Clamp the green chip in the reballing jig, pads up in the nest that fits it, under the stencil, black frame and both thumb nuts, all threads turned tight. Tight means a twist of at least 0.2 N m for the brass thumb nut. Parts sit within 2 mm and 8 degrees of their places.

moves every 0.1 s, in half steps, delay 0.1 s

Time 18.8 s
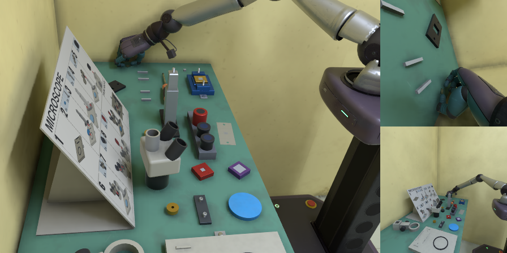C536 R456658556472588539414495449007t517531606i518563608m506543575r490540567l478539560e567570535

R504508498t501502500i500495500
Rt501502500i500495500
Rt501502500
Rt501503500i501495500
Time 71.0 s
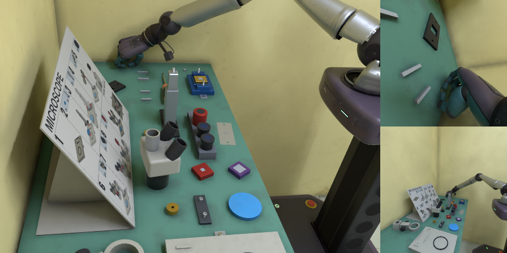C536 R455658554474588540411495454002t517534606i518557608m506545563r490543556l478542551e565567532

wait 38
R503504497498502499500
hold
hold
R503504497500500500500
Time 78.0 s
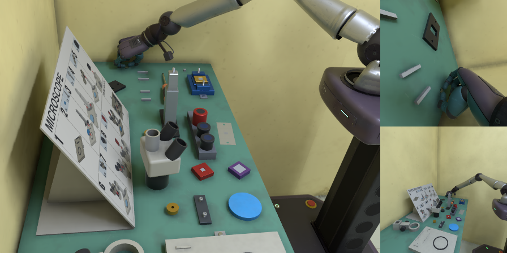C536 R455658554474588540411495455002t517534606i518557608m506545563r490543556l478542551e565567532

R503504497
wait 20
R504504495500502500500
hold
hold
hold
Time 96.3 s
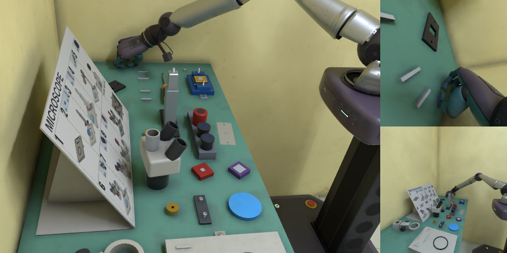C536 R455658553476588541410495457002t518534606i519558608m506545563r490543556l478542551e564566530

R503504497500500500500
hold
hold
hold
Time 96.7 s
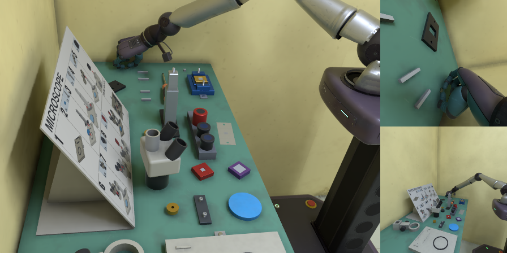C536 R455658553476588541410495457002t518534606i519557608m506545563r490543556l478542551e564566530

hold
hold
hold
hold
hold
hold
hold
hold
hold
hold
hold
hold
hold
R503504497
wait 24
R502504494
hold
hold
R503504497
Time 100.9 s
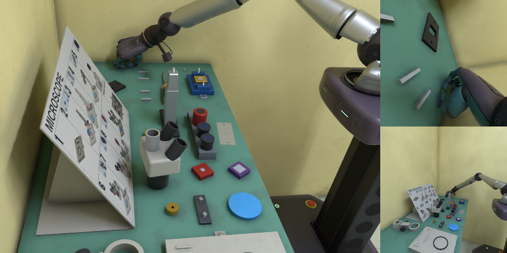C536 R455658553476588541410495457002t517534606i519557608m506545563r490543556l478542551e564565530

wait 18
R503504497500502500500
hold
hold
hold
hold
hold
hold
hold
hold
hold
hold
hold
hold
hold
hold
hold
hold
hold
Rt502505498i500495498
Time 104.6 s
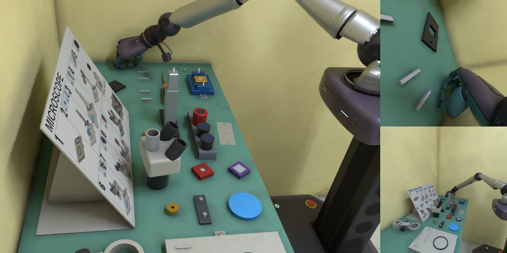C536 R455658553476588541410495458002t517534606i519557608m506545563r490543556l478542551e563565529

hold
hold
hold
hold
hold
hold
hold
R503504497
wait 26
R502504494
hold
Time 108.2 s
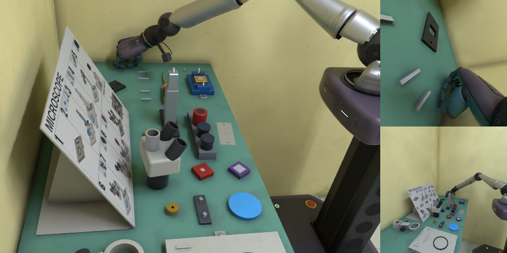C536 R455658553476588541410495458002t517534606i518557608m506545563r490543556l478542551e563565529

hold
hold
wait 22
R503504497498502499500
hold
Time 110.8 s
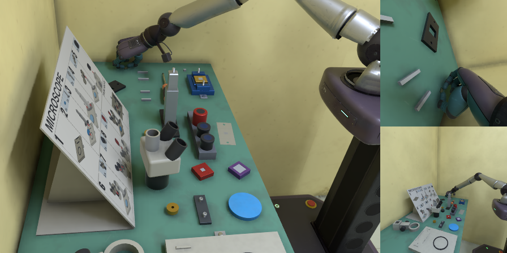C536 R455658553476588541409495458002t517534606i518557608m506545563r490543556l478542551e563565529

hold
R504504495500500500500
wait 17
R502506494
hold
hold
hold
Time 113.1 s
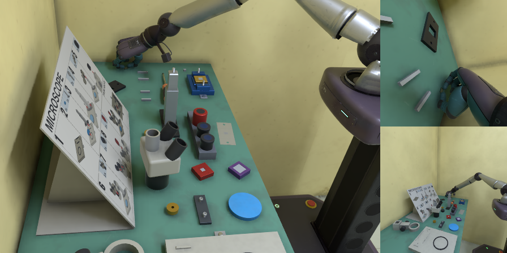C536 R455658553476588541409495458002t517534606i518557608m506545563r490543556l478542551e563565529

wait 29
R502504494500502500500
hold
hold
hold
hold
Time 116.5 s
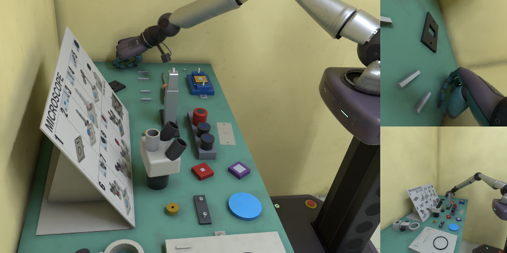C536 R454658552476588542409495459002t517534606i518557608m506545563r490543556l478542551e563565528

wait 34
R502506494
hold
hold
hold
hold
hold
hold
hold
hold
hold
hold
hold
hold
hold
hold
hold
hold
hold
hold
hold
hold
hold
hold
hold
hold
hold
hold
hold
hold
R504506495498502499500
hold
hold
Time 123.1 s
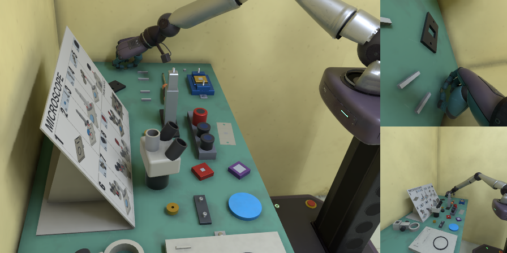C536 R454658552477588542409495460002t517534606i518557608m506545563r490543556l478542551e562564528

hold
hold
hold
hold
hold
hold
hold
hold
hold
hold
hold
hold
hold
hold
hold
hold
R502504494
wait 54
R502506494500502500500
hold
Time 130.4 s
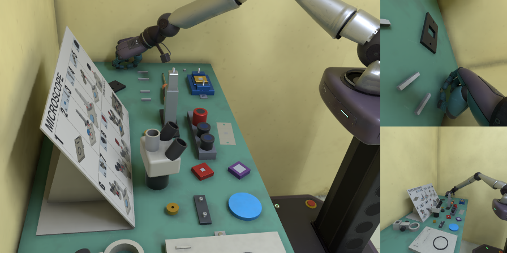C536 R454658552477588542408495460002t517534606i518557608m506545563r490543556l478542551e562564527

hold
hold
hold
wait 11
Rt500505498i501495497
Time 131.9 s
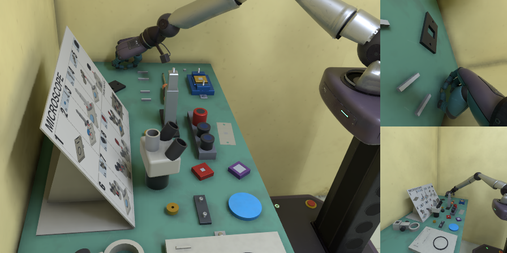C536 R454658552477588542408495461002t517534606i518557608m506545563r490543556l478542551e562564527

hold
hold
hold
R503504497
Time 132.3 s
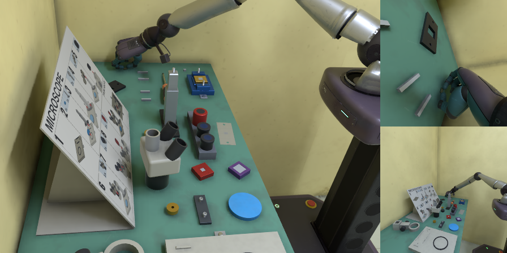C536 R454658551477588542408495461002t517534606i518557608m506545563r490543556l478542551e562564527

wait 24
Rt502505498
hold
hold
hold
hold
hold
hold
hold
hold
hold
hold
hold
hold
hold
hold
hold
hold
hold
hold
hold
hold
hold
hold
hold
R502504494
hold
hold
R503504497
hold
hold
hold
hold
hold
hold
R503504497501502498500
hold
hold
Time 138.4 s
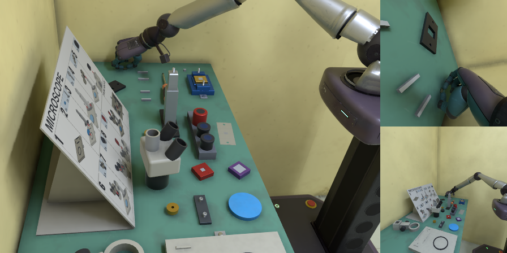C536 R454658551478588542408495461002t517534606i518557608m506545563r490543556l478542551e561564526

hold
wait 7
Rt503506497i501496498
hold
hold
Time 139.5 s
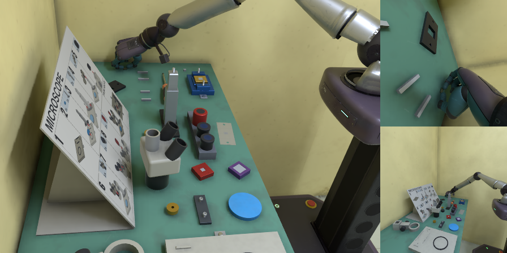C536 R454658551478588543408495462002t517534606i519557608m506545563r490543556l478542551e561563525

hold
hold
hold
R504504495
hold
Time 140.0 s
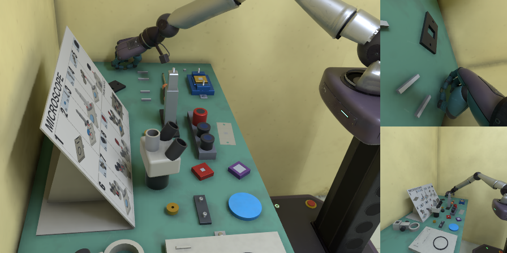C536 R454658551478588543408495462002t518534606i519558608m506545563r490543556l478542551e561563525

hold
hold
hold
hold
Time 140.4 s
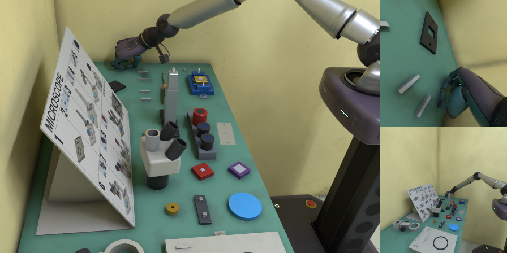C536 R454658551478588543408495462002t518534606i519558608m506545563r490543556l478542551e561563525

hold
hold
hold
hold
hold
hold
hold
hold
hold
hold
hold
hold
hold
hold
hold
hold
hold
hold
hold
Rt501505498
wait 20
R502504494
hold
hold
R503504497
hold
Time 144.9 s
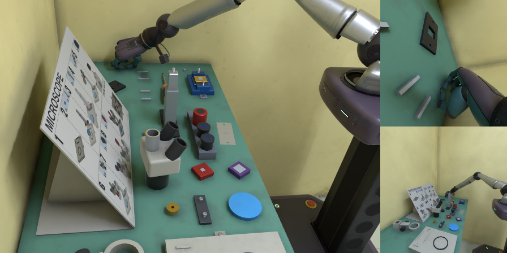C536 R454658551478588543408495462002t518534606i519558608m506545563r490543556l478542551e561563525

hold
hold
hold
R503504497500502500500
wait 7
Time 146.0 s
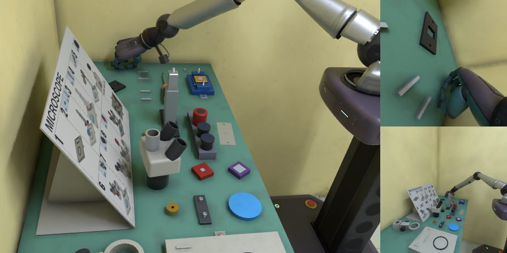C536 R454658551478588543407495462002t518534606i519558608m506545563r490543556l478542551e561563525

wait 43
Rt500505498i501495498
hold
hold
hold
R504504495
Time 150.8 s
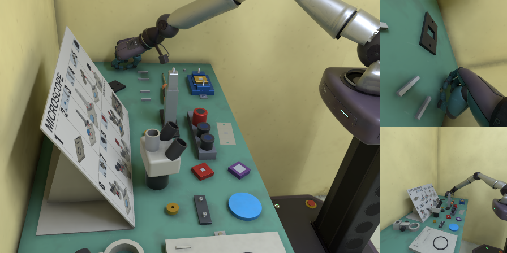C536 R454658551478588543407495462002t517534606i519558608m506545563r490543556l478542551e561563525

hold
hold
hold
hold
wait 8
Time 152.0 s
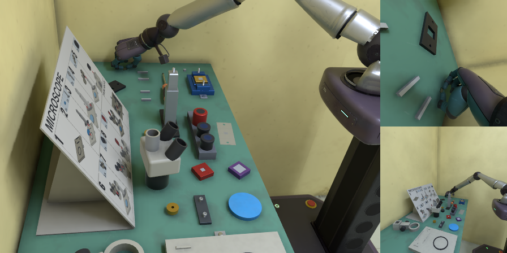C536 R454658551478588543407495462002t517534606i519558608m506545563r490543556l478542551e561563525

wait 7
R503504497498502499500
hold
hold
R504504495500500500500
hold
hold
hold
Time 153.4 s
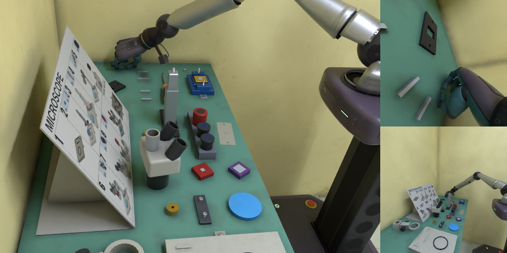C536 R454658551478588543407495463002t517534606i519558608m506545563r490543556l478542551e561563524

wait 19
R502504494
hold
hold
hold
hold
hold
hold
hold
hold
hold
hold
hold
hold
hold
hold
hold
Rt502506498
hold
hold
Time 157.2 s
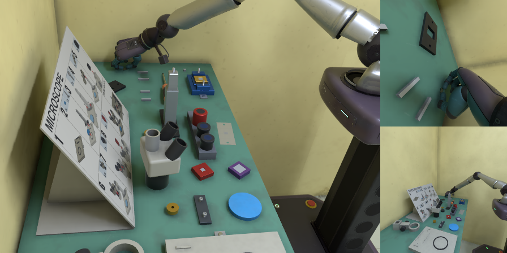C536 R454658551478588543407495463002t517534606i519557608m506545563r490543556l478542551e560563524

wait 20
R502506494498502499500
hold
hold
R503506497500500500500
R503506497
hold
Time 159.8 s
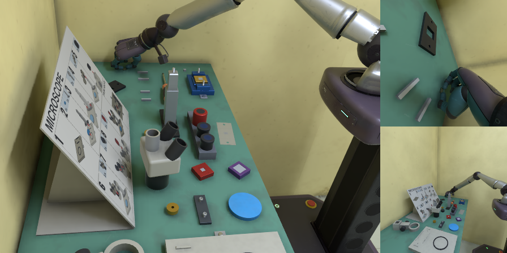C536 R454658550479588543407495464002t517534606i519557608m506545563r490543556l478542551e560563524

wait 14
Rt503506497i500496498
hold
hold
R504504495
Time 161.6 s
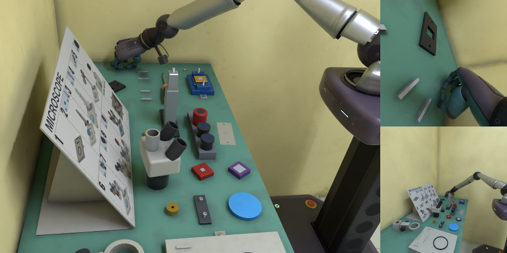C536 R454658551479588543407495464002t518534606i518558608m506545563r490543556l478542551e560563524

hold
hold
hold
hold
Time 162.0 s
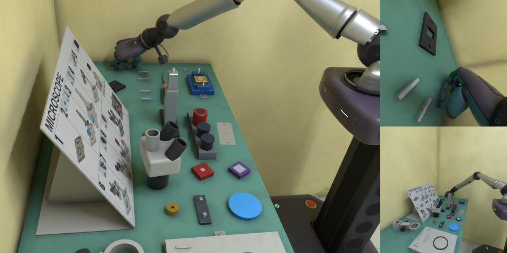C536 R454658550479588543407495464002t518534606i518558608m506545563r490543556l478542551e560563524

hold
hold
hold
hold
hold
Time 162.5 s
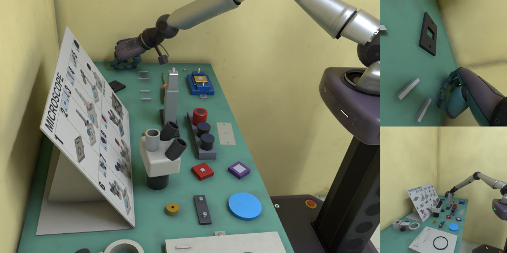C536 R454658550479588543407495464002t519535606i518558608m506545563r490543556l478542551e560563524

hold
hold
hold
hold
hold
hold
hold
hold
Rt501505498i501495498
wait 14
Rt500505498
hold
hold
hold
hold
hold
hold
hold
hold
hold
hold
R503504497500502500500
hold
hold
hold
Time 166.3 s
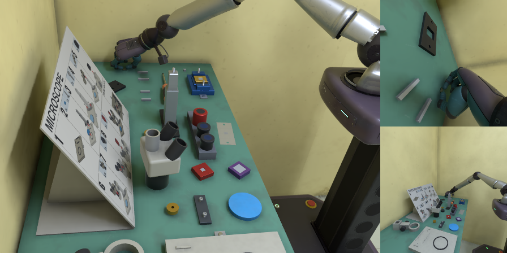C536 R454658550479588543407495464002t518534606i518558608m506545563r490543556l478542551e560562523

R503504497t499505498i501494497
hold
hold
R503504497
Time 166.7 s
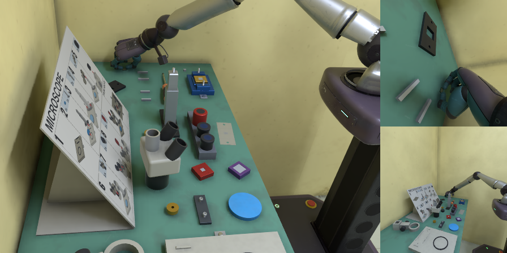C536 R454658550479588543407495465002t517534606i518558608m506545563r490543556l478542551e560562523

hold
hold
hold
hold
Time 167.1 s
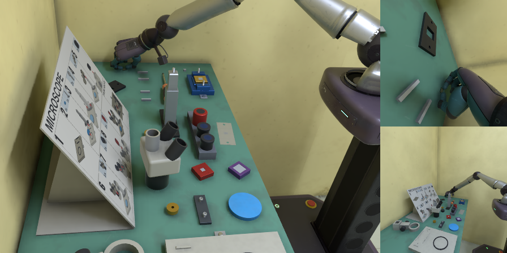C536 R454658550479588543407495465002t517534606i518557608m506545563r490543556l478542551e560562523

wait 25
R503504497
hold
hold
hold
hold
hold
Rt502505498
hold
hold
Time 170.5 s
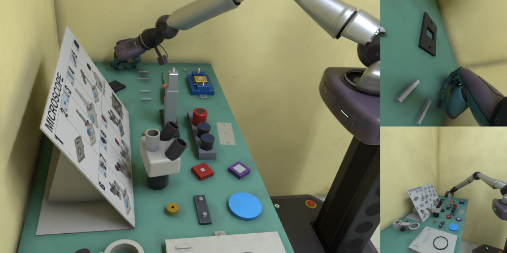C536 R454658550479588543407495465002t517534606i518557608m506545563r490543556l478542551e560562523

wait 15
R504504495498502499500
hold
hold
hold
hold
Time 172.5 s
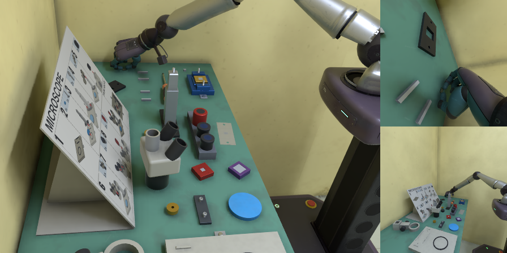C536 R454658550479588543406495465002t517534606i518557608m506545563r490543556l478542551e559562522

hold
hold
hold
hold
hold
hold
hold
hold
hold
hold
hold
hold
hold
hold
hold
hold
hold
hold
hold
hold
hold
Ri501495498
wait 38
R502504494
hold
hold
hold
hold
Rt503506497i501496498
hold
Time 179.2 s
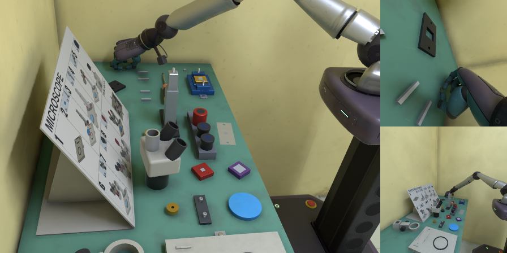C536 R454658550479588543406495465002t517534606i518557608m506545563r490543556l478542551e559562522

hold
hold
hold
hold
